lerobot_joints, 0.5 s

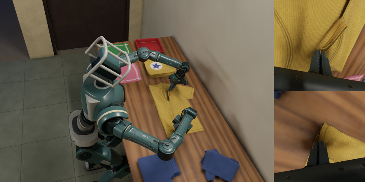R joints 90 49 -92 95 -76 92 -171, 445 -223 39, -22 12 -97, -58 78 23, 2. L joints 101 11 -121 46 -52 97 -62, 546 148 45, -37 0 -93, -93 0 37, 3. Torso joints 252. Base. Camera -114 -1090 1384, 22 67 -71, 96 -26 5
{"right_j1.pos": 90.3, "right_j2.pos": 49.1, "right_j3.pos": -91.7, "right_j4.pos": 95.1, "right_j5.pos": -75.9, "right_j6.pos": 92.2, "right_j7.pos": -171.1, "right_grip.pos": 2, "left_j1.pos": 100.7, "left_j2.pos": 11.1, "left_j3.pos": -121.3, "left_j4.pos": 45.7, "left_j5.pos": -51.6, "left_j6.pos": 96.7, "left_j7.pos": -61.8, "left_grip.pos": 3, "t1.pos": 252.3, "forward.pos": 0.0, "left.pos": 0.0, "turn_left.pos": 0.0}

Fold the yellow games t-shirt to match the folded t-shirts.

{"right_j1.pos": 92.1, "right_j2.pos": 51.2, "right_j3.pos": -91.6, "right_j4.pos": 100.3, "right_j5.pos": -77.2, "right_j6.pos": 92.2, "right_j7.pos": -164.9, "right_grip.pos": 0, "left_j1.pos": 113.2, "left_j2.pos": 19.7, "left_j3.pos": -121.4, "left_j4.pos": 67.5, "left_j5.pos": -51.2, "left_j6.pos": 91.0, "left_j7.pos": -51.9, "left_grip.pos": 5, "t1.pos": 254.1, "forward.pos": 0.0, "left.pos": 0.0, "turn_left.pos": 0.0}
